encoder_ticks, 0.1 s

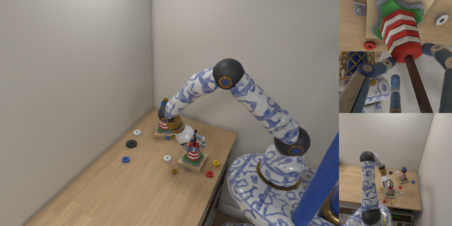R joints -31 42 -16 102 -9 66 114, 415 43 117, -36 -45 -82, 7 -89 45, 49, tips 0 -8 148, 49 27 147, -29 17 147. Torso joints 572. Base. Camera 2 738 843, 53 -64 -56, -76 -65 2
1693,2531,1868,3211,1943,2802,3340,49,0,-8,148,49,27,147,-29,17,147,572,0,0,2048

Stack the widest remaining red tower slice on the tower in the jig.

1693,2529,1868,3212,1943,2800,3339,34,0,-5,147,42,21,147,-29,17,147,572,0,0,2048
